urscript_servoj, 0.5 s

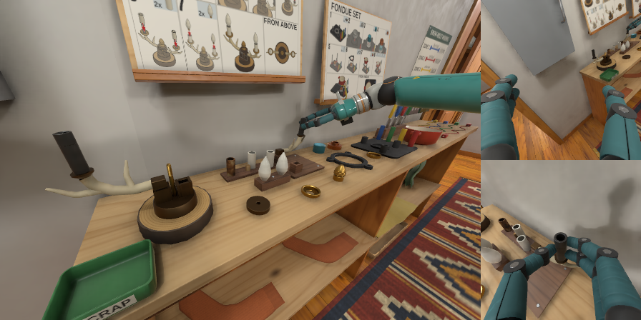R joints 28 68 -7 59 -56 61 -163, 562 -512 949, 69 56 -47, 63 -77 0, 11, tips 0 -15 145, 12 15 146, -12 13 146. L joints -4 31 99 133 -58 104 -131, 169 443 1155, 88 -43 -20, -47 -78 -41, 126, tips 0 75 145, 12 -74 147, -12 -74 147. Torso joints 482. Base. Head -29 25. Camera 189 -45 1070, 79 -45 -42, -49 -87 0
servoj([0.4917, 1.1821, -0.1307, 1.0316, -0.9721, 1.0589, -2.8522]) # right
rq_move(232) # right
set_thumb([0.000, -0.015, 0.145]) # right
set_index([0.012, 0.015, 0.146]) # right
set_middle([-0.012, 0.013, 0.146]) # right
servoj([-0.0642, 0.5485, 1.7239, 2.3136, -1.0140, 1.8102, -2.2885]) # left
rq_move(0) # left
set_thumb([0.000, 0.075, 0.145]) # left
set_index([0.012, -0.074, 0.147]) # left
set_middle([-0.012, -0.074, 0.147]) # left
set_torso([0.482])
set_base([0.000, 0.000, 0.0000])
set_head([-0.5128, 0.4311])

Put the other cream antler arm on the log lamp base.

servoj([0.4909, 1.1944, -0.1218, 1.0441, -0.9620, 1.0626, -2.8362]) # right
rq_move(255) # right
set_thumb([0.000, 0.010, 0.131]) # right
set_index([0.012, -0.005, 0.137]) # right
set_middle([-0.012, -0.007, 0.137]) # right
set_base([0.000, 0.000, -0.0001])
